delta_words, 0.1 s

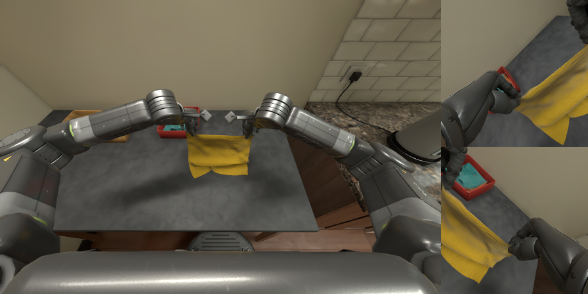R 102 429 387, 0 100 0, -11 0 99, 0, tips 15 38 125, 20 51 126, 5 51 126, -12 47 122, -28 49 109. L -106 430 399, 0 100 0, -19 0 -98, 0, tips 14 -39 124, 22 -50 126, 5 -50 125, -12 -47 122, -28 -49 109. Base. Head 0 53. Camera 593, 0 80 60, 100 0 0

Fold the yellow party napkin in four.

R left 8 up 32 away 9 ccw 1t505538480i499478490m500490494r500500500l500500500 L left 8 up 32 away 6 tipaway 0 open 1t505465482i497519491m500510495r500500500l500499500 B500500500
